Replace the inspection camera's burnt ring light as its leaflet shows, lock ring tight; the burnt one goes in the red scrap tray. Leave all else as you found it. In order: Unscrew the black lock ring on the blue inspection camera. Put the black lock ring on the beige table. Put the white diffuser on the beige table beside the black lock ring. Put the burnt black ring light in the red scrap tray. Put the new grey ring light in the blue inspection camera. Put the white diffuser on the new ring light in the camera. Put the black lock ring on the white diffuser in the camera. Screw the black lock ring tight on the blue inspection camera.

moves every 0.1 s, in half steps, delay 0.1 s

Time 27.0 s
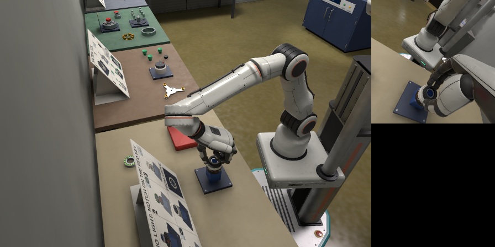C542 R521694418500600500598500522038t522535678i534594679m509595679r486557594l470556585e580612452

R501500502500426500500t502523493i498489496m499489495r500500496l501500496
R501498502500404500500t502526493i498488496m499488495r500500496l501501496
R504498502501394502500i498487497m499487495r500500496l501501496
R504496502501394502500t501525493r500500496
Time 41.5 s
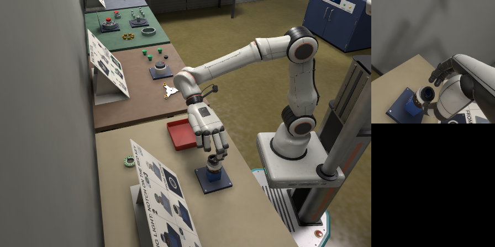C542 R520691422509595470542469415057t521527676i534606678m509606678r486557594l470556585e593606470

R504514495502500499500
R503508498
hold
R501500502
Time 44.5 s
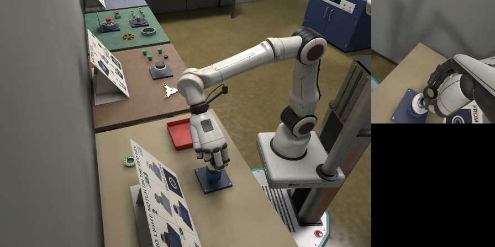C542 R522689408517598504518501402037t521538676i534595678m509597678r485561580l469559572e597605465

R510534407498562481500m499490497
R514542412496560495500
R516552415498558507500i500495499m500491497
R518558427500548517500
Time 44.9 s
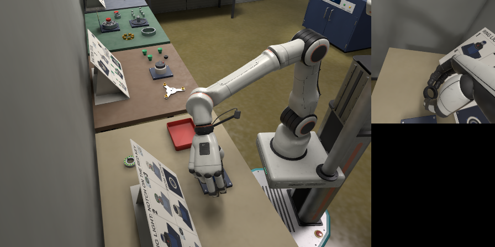C542 R525697389527596497479502402036t521538676i533594678m508596678r485561580l469559572e599605463

R518562437504540525500
R517568450507532530500
R516574461511528532500
R511564474508520527500
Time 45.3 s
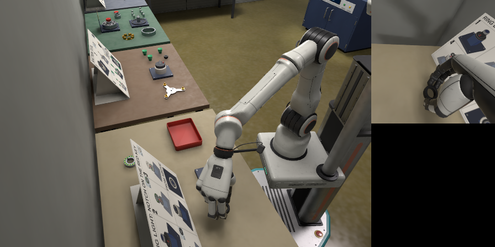C542 R527712376510599498452503412036t521538676i534594678m509596678r485561580l469559572e607603464

R506540488502508516500
R503524500499502508500t500513497i499496499
R502516503
R501508502500500503500
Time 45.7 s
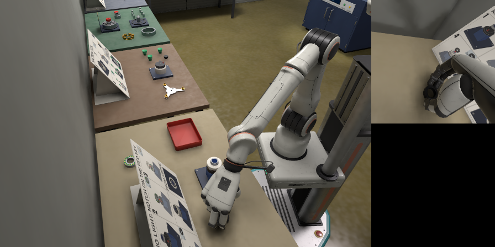C542 R527721374501600500446500416036t521538676i534594678m509596678r485561580l469559572e607604463

Rm500492498
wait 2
R501504502t500507499i500498500m500496499
R501502502t500501500i500499500m500499500
Rt500499500i500501500m500501500
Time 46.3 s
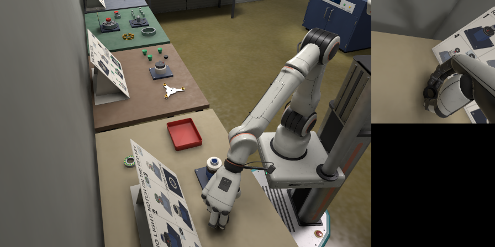C542 R527721373500600500446500416037t521537677i534594678m509596678r485561580l469559572e607604463

R502498503t500498500i500502500m500502500
R500486507499506498500t500498500i500503500m500502500
R500470513496516495500t500498500i500503500m500503500
R496448531493534490500t500493500i500508500m500507500r500498503l500499502
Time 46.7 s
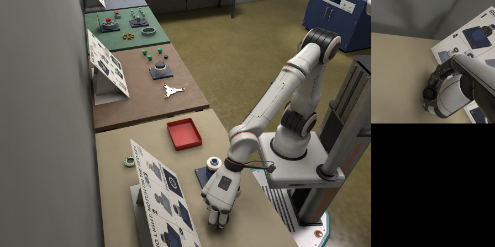C542 R527718374502600498441500419042t521535677i534597678m509599678r485561580l469559572e609603464

R490434550489550488500t500493500i500508500r500499505l500499505
R488430567486560488500t500494500r501496507l501498505
R490438573486562488500r500498508l501497508
R491446572486562491500r500499507l501499505
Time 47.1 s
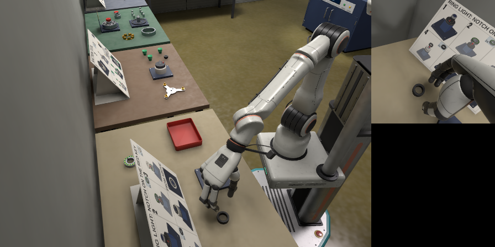C542 R525704387508598484413499451056t521528677i534605678m509605678r486557587l469557578e623603475

R493452568488560494500r500500506l500500504
R497458562489558496500r500500503l501500502
R498464557490556497500r500500502l501500502
R498470551492556499500r500500501l501499502
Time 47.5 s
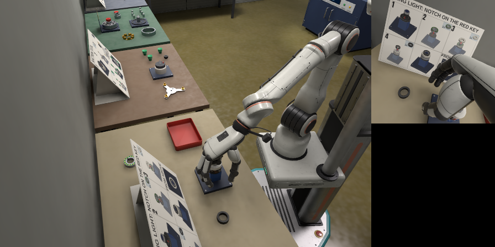C542 R524696398503596472401500488057t521527677i534605678m509605678r486557593l469556583e633605482

R500472547493556500500
R501474542494558502500
R504476539494562502500
R505480536494566505500
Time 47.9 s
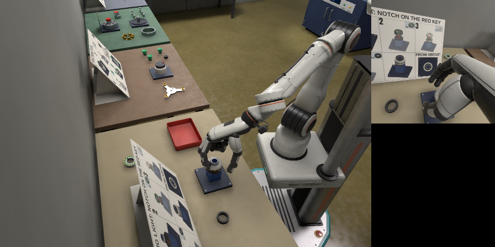C542 R524690407489593465405500531057t521527677i534605678m509605678r486557594l470556584e639608490

R507482532494572505500
R508488527496574505500
R506498525498576504500
R506508525500566503500
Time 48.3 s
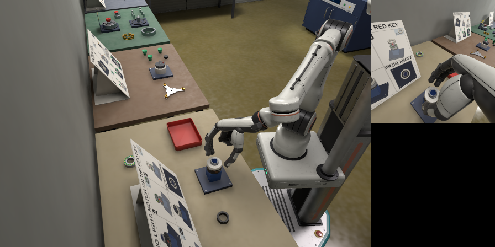C542 R524686415467590472435500576057t521527677i534605678m509605678r486557594l470556584e633607491

R504514525500546500500
R500512520502528499500
hold
R501500504
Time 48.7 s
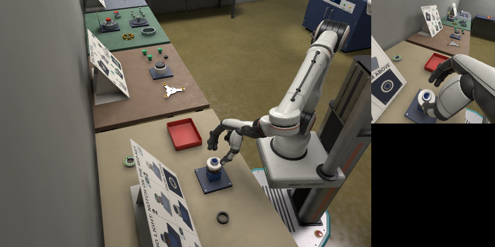C542 R524688419459590482462500592057t521527677i534605678m509605678r486557594l470556584e625604483

hold
R501500502
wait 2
R498500501
R497502500
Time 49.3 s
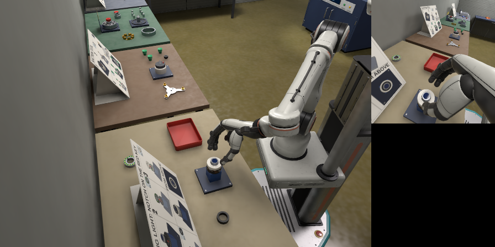C542 R525688420460590483461500592057t521527677i534605678m509605678r486557594l470556584e625604483

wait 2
R501498502
hold
Rt500496501i499507502m500494497
Rt500483502i496520503m498475481
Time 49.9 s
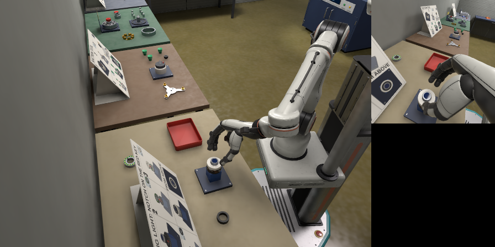C542 R524688419460590483461500592057t521527677i534605678m509605678r486557594l470556584e624604482

Rt500472502i494534501m498461456
Rt500464498i492532497m500467443
Rt501473496i492522495m501483454
Ri494509497
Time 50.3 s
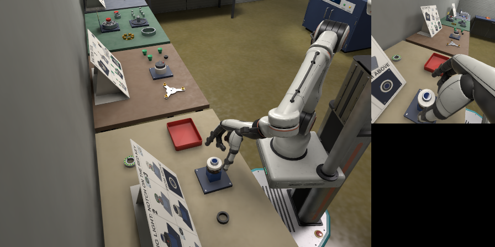C542 R524688419460590483461500592088t521493678i526641679m507564625r486557594l470556584e624604482

Rm501497490
Rm501500493
hold
Rm500501497
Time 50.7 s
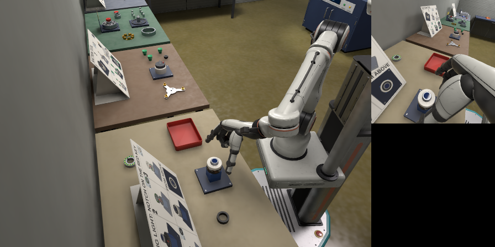C542 R524688419460590483461500592099t522484675i522648676m509561609r486557594l470556584e624604482

hold
hold
R497506500t499508502i499491502
R495516496t499514502i499485502
R492530496t500516501i500483501
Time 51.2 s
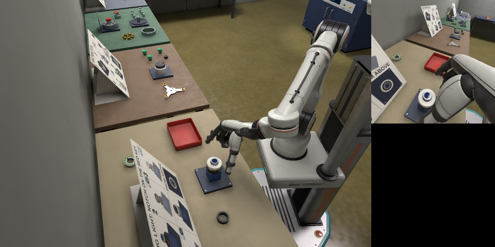C542 R524689419460590483461500592094t522488676i521643677m509562606r486557594l470556584e624604482

R491538494t500511500i500488500
R495534496t500509500i500489500
R499524498t500511500i500488500
R501514502t500512500i500488500
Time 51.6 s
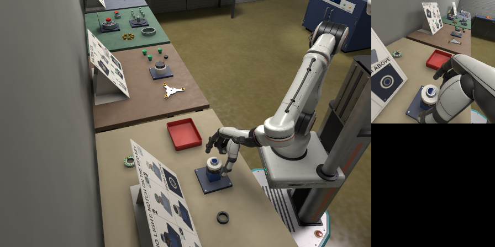C542 R522697418460590483461500592068t521504677i521625678m509562606r486557594l470556584e621603478

R501508502t500510500i500490500
Rt500510500i500495500
Rt500500499
Rt500504500i500493500m500500497r500500498l500500498
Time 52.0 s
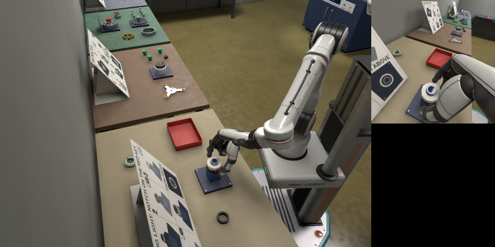C542 R522699418460590483461500592049t522518677i521614678m509562606r486557594l470556584e621603477

Rt500501500i500499500m500499500r499500500l500500501
Rt500504500i500497500r499500500l500500501
Ri500503500m500500502r500500501
R500498503
hold
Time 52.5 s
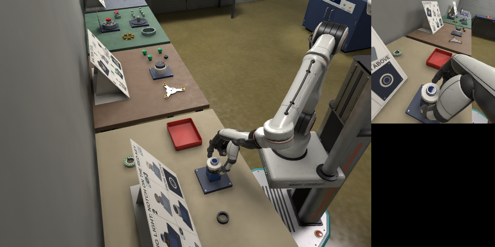C542 R522699418460590483461500592045t522520676i521611678m509561606r486557594l469556585e621603477

R500498503
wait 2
Rt500506500i500494500
Rt500511500i500489500
Rt500512500i500488500
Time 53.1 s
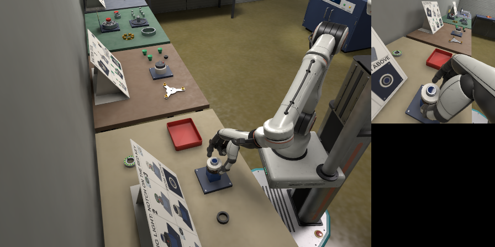C542 R522698418460590483461500592044t522521676i521611678m509562606r486557594l469556585e621603477

Rt500502500i500498500m500500499l501500500
Rt500501500i501496499m500500496r500501497l501500497
Rt500503499i501494498m500499495r500500496l501501496
Rt500507499i501491499m500500495r500500496
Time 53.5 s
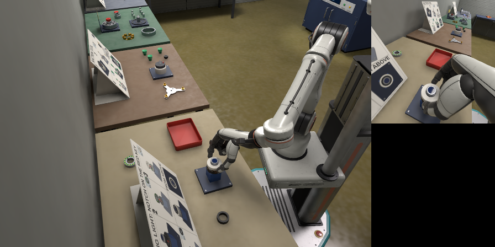C542 R522698418460590483461500592034t522529677i521606678m509562605r486557593l470556584e621603477

R500498500m500500495r500500496l501501496
R501492502m500500495r500500496
R501486502m500500496r500500496l501501497
R500478500m500500496r500501496l500501497
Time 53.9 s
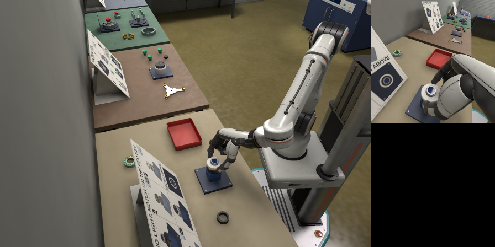C542 R522698418460590483461500592031t521531676i522605678m509562598r486557588l470557579e621603477

R500468500m500500496r500501496l500501497
R501466502m500500496r500501496l500501497
R501476502m500501496r499501496l500501497
R498488501
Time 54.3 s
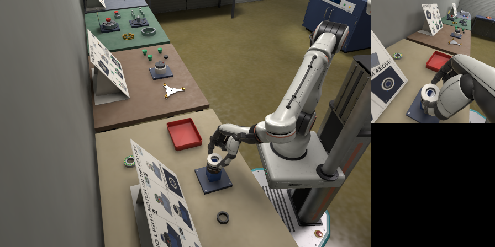C542 R522691418460590483461500592031t521530676i522604678m509562592r486558582l470558575e623603480

R498494501
Rm500502499r500502499l500501499
hold
hold
R502492489500498500500
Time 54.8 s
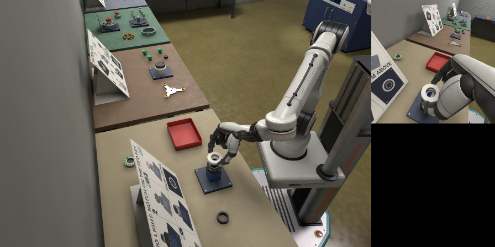C542 R522690418460590483461500592033t521530676i522604678m509564589r486560580l469560573e623603480

R502486473502494499500
R506488451500486497500
R507500432502478496500
R508518421502472496500
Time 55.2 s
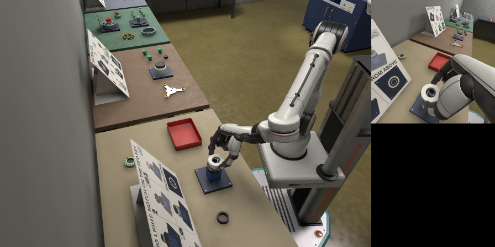C542 R523689412461590482457500590033t521530676i522604678m509564589r486560580l469560573e621603478

R508538417500468497500
R507552422499466498500
R507560430497466500500
R508566434496468501500
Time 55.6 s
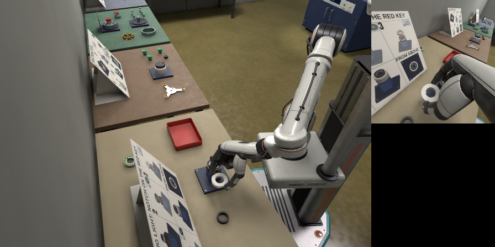C542 R525696394468592476438499578033t521530676i522604678m509564589r486560580l469560573e616603470

R506566441494468502500
R504568449494468502500
R503562460492470503500
R503546478494480502500
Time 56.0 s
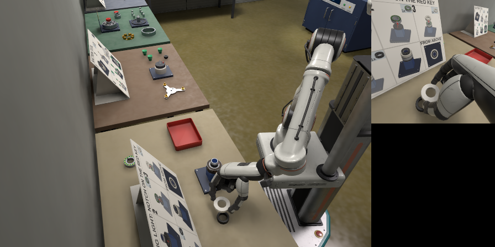C542 R526711379474591468421499562033t521530676i522604678m509564589r486560580l469560573e612603463

R502526496
R501512504
R501506504
hold
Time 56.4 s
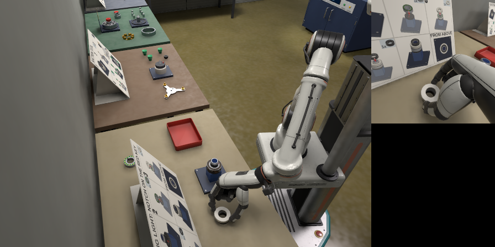C542 R527718376476590463416500555033t521530676i522604678m509564589r486560580l469560573e611603460

R501502502
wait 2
R500500503t501504499i500494499
Rt500501500i500498500
R501498502t500499500i500501500
R501494502i500502500
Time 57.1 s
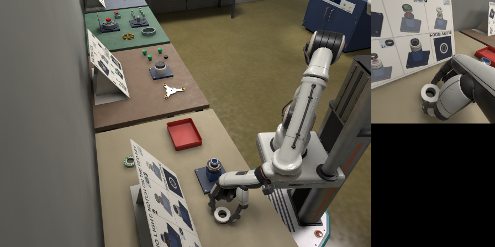C542 R527718376476590463416500555034t522529676i522604678m509564589r486560580l469560573e611603460

R500482503502502499500t500498500i500502500
R496464508503502498500t500498500i500502500
R487442522508504494500t500494500i500505500m500499502r500499502l500499502
R478428541511508492500t500493500i500507500m500499508r500498506l499500504
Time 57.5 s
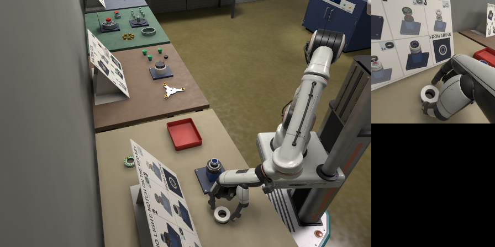C542 R527714377476591465417500555037t522528676i522606678m509564589r486560580l469560573e612603462

R476430561514512489500i500505500m500499508r500499505l500498505
R475442576514514489500m500500509r500498509l502497508
R477456590511518492500m500499508l502496505
R483466598508520494500m500499507r500499507l501499503
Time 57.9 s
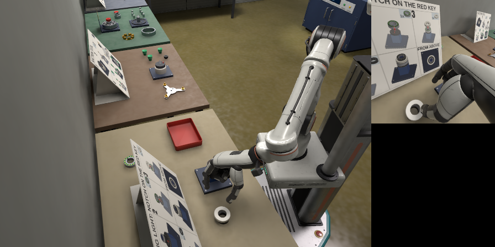C542 R521699392481595476422501563046t522521676i522612678m509563599r486557588l469557580e617603471

R496476601505524496500r500500503l500500503
R506484598501528502500r500500502
R512498579498528507500m500500501
R516512558497526510500r500500501l501499501
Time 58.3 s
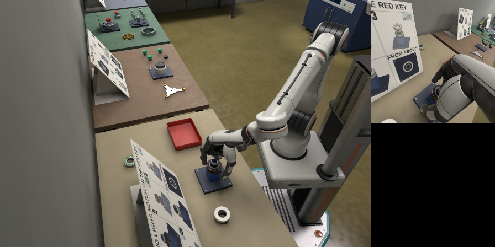C542 R520695413479596480435501576045t522521676i522612678m509562605r486557593l469556584e624604479

R512524529499516506500
R506532511
R500528503
R498518501
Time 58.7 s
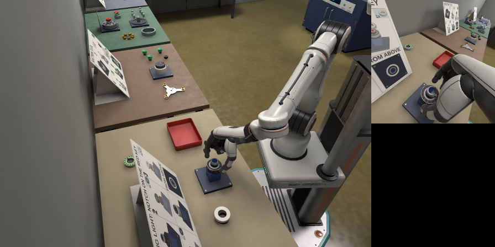C542 R522700418474595481442500582045t522521676i522612678m509562605r486557594l470555584e624604479

R501508502
hold
hold
hold
